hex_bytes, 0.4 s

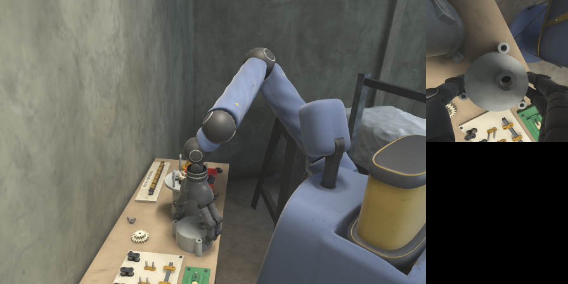R -30 644 867, 0 100 1, 76 0 -65, 108, tips 0 -68 176, 15 62 178, -15 62 178. Base. Camera 695, 1 38 93, 100 -4 0

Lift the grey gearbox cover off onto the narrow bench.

8007F98407FE8028113DA8007097FA8008D07FE8008D07FE800800800
